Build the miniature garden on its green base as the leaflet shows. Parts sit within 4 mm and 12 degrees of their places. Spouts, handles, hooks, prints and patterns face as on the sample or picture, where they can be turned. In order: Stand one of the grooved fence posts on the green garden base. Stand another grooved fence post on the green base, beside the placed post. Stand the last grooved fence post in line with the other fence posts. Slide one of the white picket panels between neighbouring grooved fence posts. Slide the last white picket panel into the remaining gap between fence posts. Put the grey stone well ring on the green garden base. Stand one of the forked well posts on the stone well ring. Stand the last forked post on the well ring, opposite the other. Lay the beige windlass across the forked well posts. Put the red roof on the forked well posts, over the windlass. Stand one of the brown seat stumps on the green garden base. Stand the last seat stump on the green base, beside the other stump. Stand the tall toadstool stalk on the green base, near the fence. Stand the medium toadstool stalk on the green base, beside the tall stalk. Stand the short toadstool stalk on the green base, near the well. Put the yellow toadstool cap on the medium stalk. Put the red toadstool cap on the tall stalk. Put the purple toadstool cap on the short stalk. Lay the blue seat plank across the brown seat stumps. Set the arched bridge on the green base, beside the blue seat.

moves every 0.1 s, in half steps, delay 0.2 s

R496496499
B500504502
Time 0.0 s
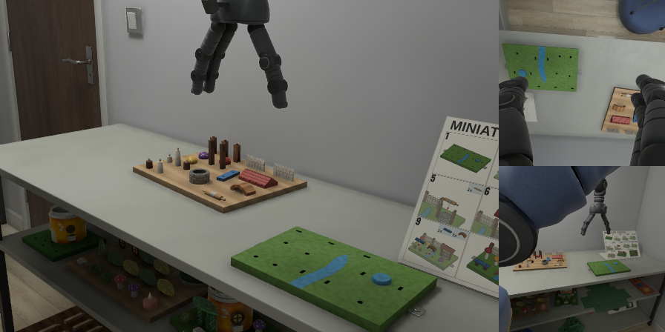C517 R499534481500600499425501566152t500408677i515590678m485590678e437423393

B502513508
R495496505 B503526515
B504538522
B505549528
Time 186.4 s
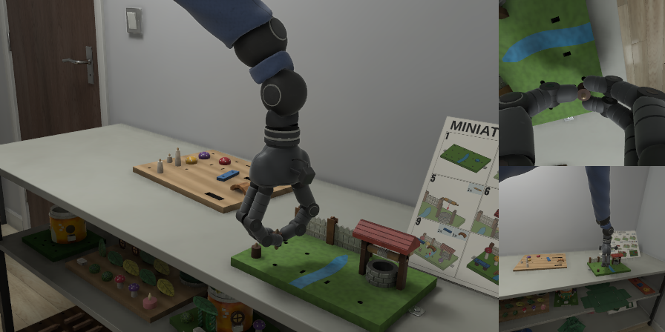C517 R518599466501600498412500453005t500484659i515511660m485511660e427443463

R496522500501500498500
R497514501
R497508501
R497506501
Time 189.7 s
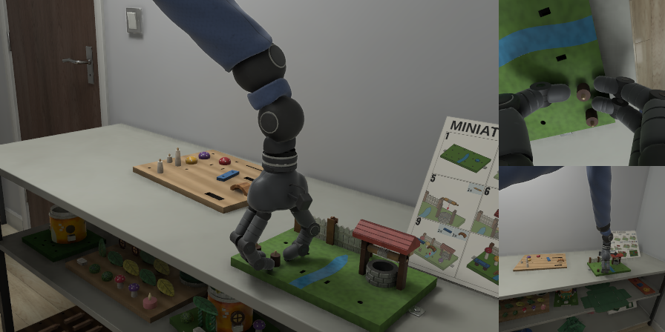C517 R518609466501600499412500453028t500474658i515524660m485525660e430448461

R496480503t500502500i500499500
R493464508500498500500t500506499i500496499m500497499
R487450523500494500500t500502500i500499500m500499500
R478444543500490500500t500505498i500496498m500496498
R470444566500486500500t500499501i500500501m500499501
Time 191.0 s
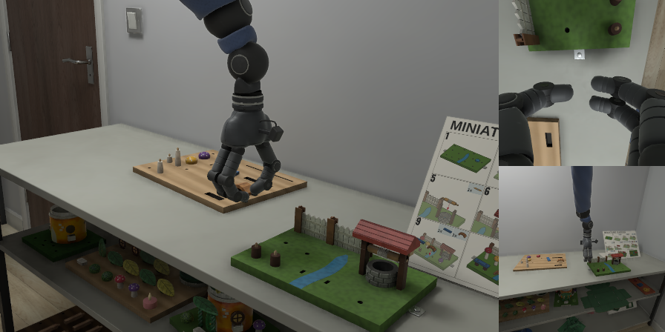C517 R501589504502600499429500430023t500477659i515522660m485522660e421428472

R454492598502478501500
R454494598500478500500
R454494598500478500500
R453494600502478501500
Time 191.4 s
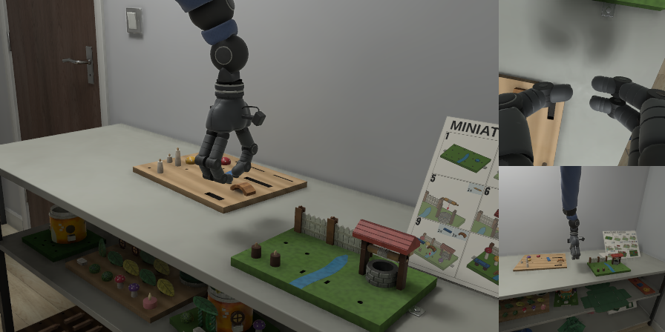C517 R492588526502600499442500419023t500476659i515522660m485522660e423426479

R451496599502478501500
R453498600502478501500
R455498601502478501500
R453498600502478501500
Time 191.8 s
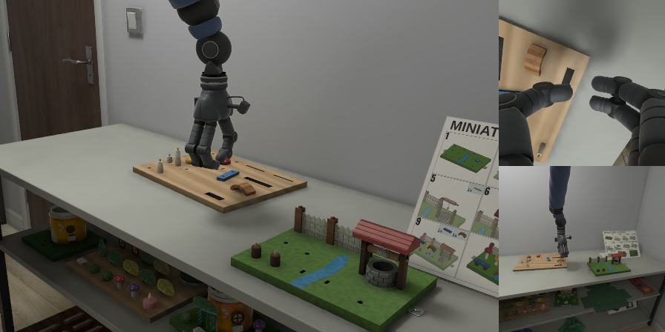C517 R482588547502600499456500410023t500476659i515522660m485522660e428426487

R452500597502478501500
R454500598502478501500e528508564
R453500600500478500500e526506572
R453500600500478500500e524508575
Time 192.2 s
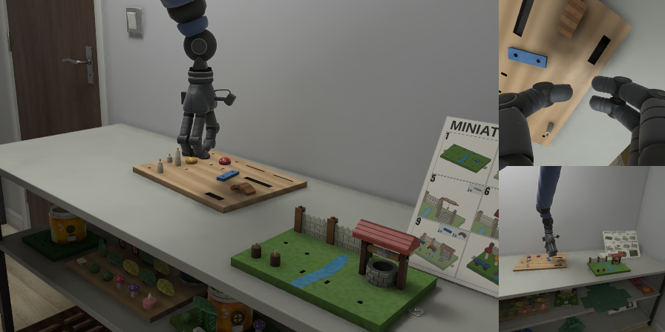C517 R473588569502600499472499404023t500476659i515522660m485522660e433427500

R454502598502478501500e520510575
R455504596502478501500e518508579
R455508596502478501500e516510582
R459510585502480501500e519520568
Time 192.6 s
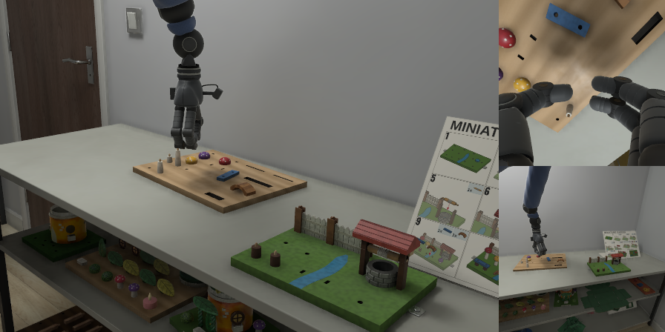C517 R463590591502600498488498401023t500476659i515522660m485522660e436427518

R465512570502484501500e531538535
R475510553503488499500e528538523
R481512538503492499500e517526530
R486512524502494501500
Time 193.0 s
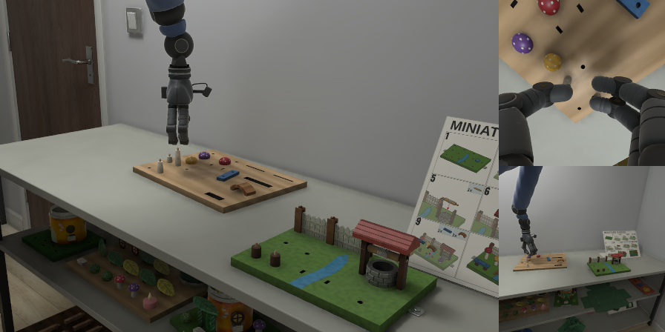C517 R455593609502600498502498400023t500476659i515522660m485522660e440432530

R490510513
R495504504
hold
hold
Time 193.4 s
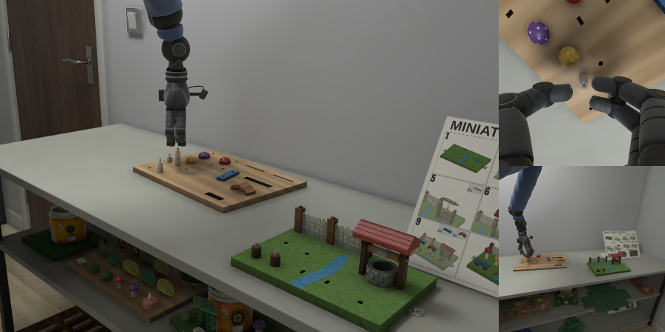C517 R453596614501600499506499400023t500476659i515522660m485522660e441433534

hold
hold
R498506499
R498516499
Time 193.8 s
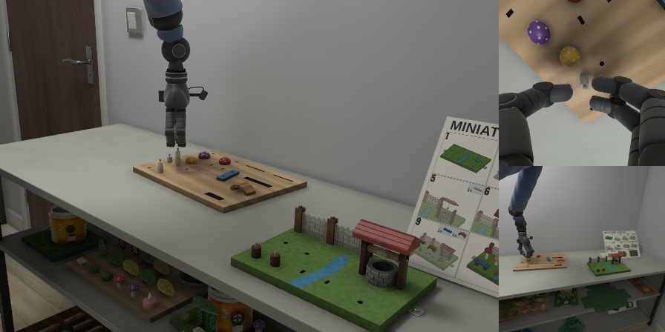C517 R453596614501600499506499400023t500476659i515522660m485522660e441434534

R499526497
R498530499
R497534498
R497532498
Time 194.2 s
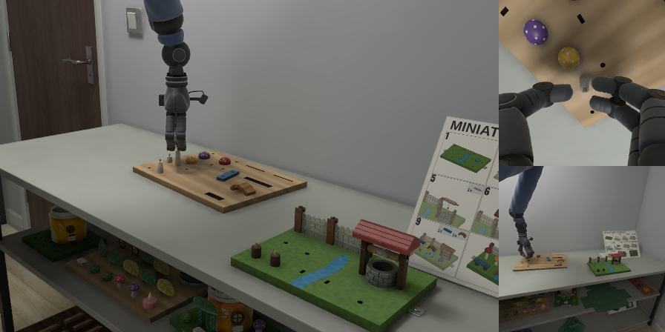C517 R454600613501600499506499400023t500476659i515522660m485522660e443437536

R497526498501500498500
R497520501
R497512501
R498506499
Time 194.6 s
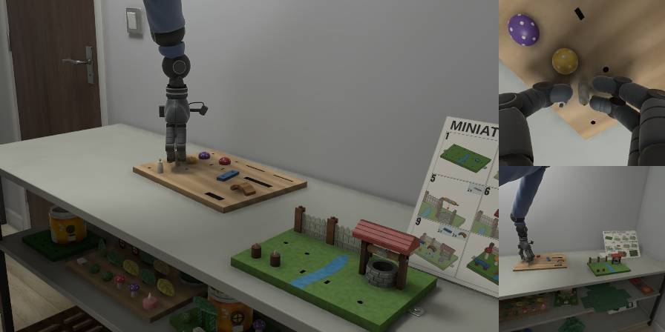C517 R453608613502600499506499400023t500476659i515522660m485522660e446441539

hold
hold
Rt500506500i500496500m500496500
Ri500495500m500495500
